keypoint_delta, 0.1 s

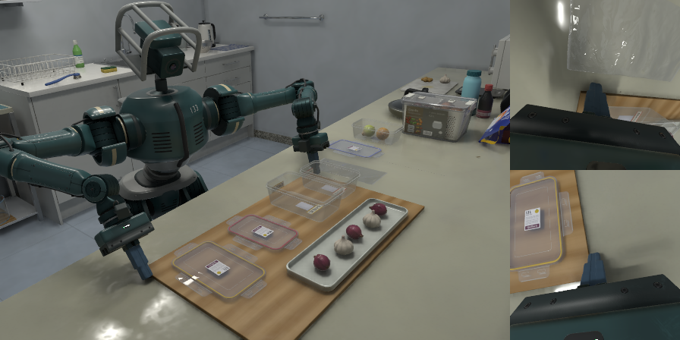R -255 553 717, 46 78 -42, -66 -2 -75, 0. L 180 554 1225, 20 97 -14, 75 -24 -62, 0. Base. Camera 569, -1 41 91, 100 4 0

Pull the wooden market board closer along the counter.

R474497527496509512496510512 L471499518486505503486503503 B500500500
